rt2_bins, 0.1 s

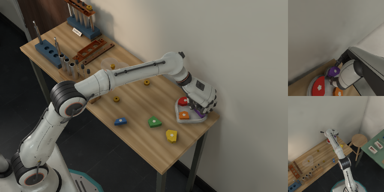R 797 -89 839, 1 -2 -100, 68 -73 2, 27, tips 21 34 177, 21 102 178, 9 62 98, -14 58 87, -30 57 79. Base. Camera 180 -701 1968, 30 55 -78, 87 -49 -1

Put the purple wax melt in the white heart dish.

0 128 128 127 128 128 128 232 128 128 128 128 128 128 128 128 128 128 128 128 128 128 128 128 128 128
